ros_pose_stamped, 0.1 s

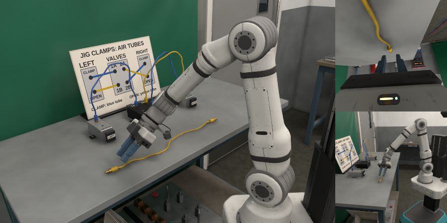R 498 -155 53, 66 34 -67, -45 89 1, 28. Base. Camera 348 659 598, -1 -90 -43, -100 2 -3
pose: {position: {x: 0.4978, y: -0.1554, z: 0.0533}, orientation: {x: -0.209, y: 0.890, z: 0.096, w: 0.394}}
gripper: {position: 0.0281}
base: {forward: 0.0000, left: 0.0000, turn_left: 0.000}

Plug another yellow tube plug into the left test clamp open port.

pose: {position: {x: 0.5176, y: -0.1491, z: 0.0394}, orientation: {x: -0.242, y: 0.881, z: 0.111, w: 0.390}}
base: {forward: -0.0001, left: 0.0000, turn_left: 0.000}
